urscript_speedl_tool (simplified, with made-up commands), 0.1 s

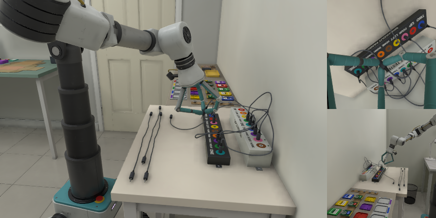R 147 325 726, 38 91 13, 85 -41 33, 9, tips 0 -11 166, 9 5 166, -10 5 166. Base. Camera 426, 0 38 93, 100 0 0

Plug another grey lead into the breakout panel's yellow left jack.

speedl(in_tool([0.076, 0.099, 0.072, -0.42, -0.33, 0.55]), a=5)
rq_move(255)
set_thumb([0.000, 0.000, 0.000])
set_index([0.000, 0.000, 0.000])
set_middle([0.000, 0.000, 0.000])
set_base([0.000, 0.000, 0.00])
